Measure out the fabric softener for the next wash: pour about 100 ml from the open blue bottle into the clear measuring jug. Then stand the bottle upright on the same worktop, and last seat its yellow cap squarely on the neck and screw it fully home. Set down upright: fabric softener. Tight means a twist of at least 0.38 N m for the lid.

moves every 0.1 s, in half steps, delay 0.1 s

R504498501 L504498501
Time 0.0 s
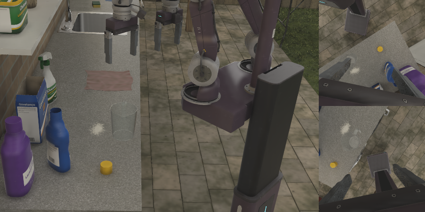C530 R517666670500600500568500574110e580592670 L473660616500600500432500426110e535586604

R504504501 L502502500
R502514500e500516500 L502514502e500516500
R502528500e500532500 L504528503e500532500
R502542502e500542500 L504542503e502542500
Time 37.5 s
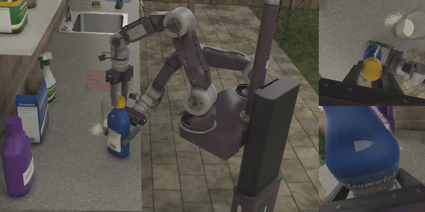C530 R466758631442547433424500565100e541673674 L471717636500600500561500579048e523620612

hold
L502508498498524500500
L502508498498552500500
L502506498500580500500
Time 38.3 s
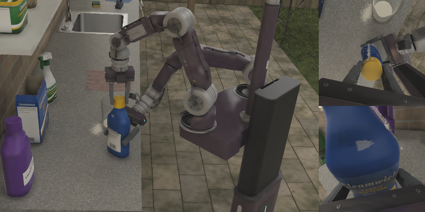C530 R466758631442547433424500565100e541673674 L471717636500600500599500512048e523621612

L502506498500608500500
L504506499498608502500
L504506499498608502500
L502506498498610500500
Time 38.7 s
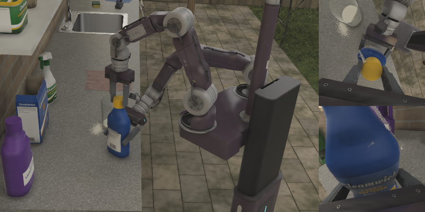C530 R466757631442546433424500565100e541673674 L471717636500600500580500440048e523621612

L502506498500610500500
L504504499500608500500
L504504499498608500500
L504504499498608500500
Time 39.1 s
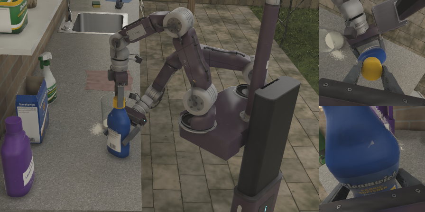C530 R466757631442547433424500565100e541673674 L470717636500600500516500401048e523621612

L504504499500608500500
L504504499500608500500
L504504499500610500500
L504504499498610500500
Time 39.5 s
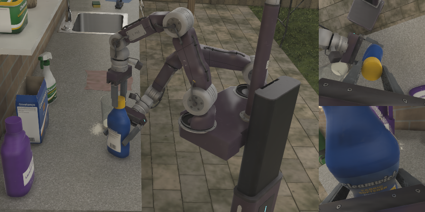C530 R466758631442547433424500565100e541673674 L470717636500600500443500418048e523621612

L504504499498608502500
L504502499500608500500
L503502496500608500500
L503502496500608500500
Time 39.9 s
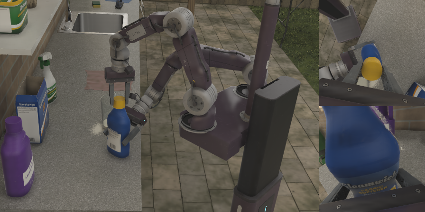C530 R466758631442547433424500565100e541673674 L470717636500600500402500481048e523621612

L504502499498606502500
R504498501 L504502499498594502500
L504502499498580502500
L502502498498564500500
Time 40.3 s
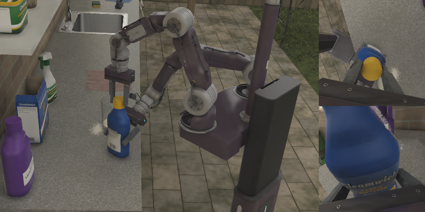C530 R466758631442547434425500566100e541672674 L471717636500600500412500547048e523621612

L502502498498550500500
L502502498500532500500
hold
hold
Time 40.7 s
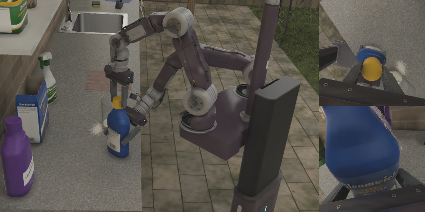C530 R466758631439547436427500569100e541672673 L470717636500600501426499567049e523621612

L504502499498512500500
hold
hold
R507498497500490500510 L504502499498512500534
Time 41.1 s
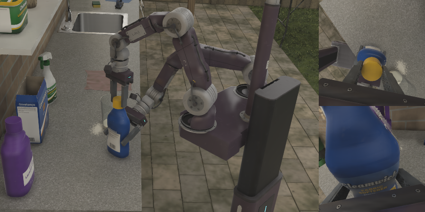C530 R466758631439547436427500569100e541672673 L470717636500600501426499567048e523621612

hold
hold
hold
hold
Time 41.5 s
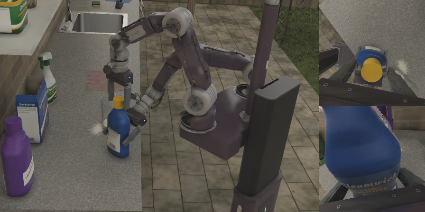C530 R466758631442547434425500566110e541672674 L470718636500600500429500570082e522621612

hold
R513492508 L506486499
R525482524 L509466497
R538470542 L519450493
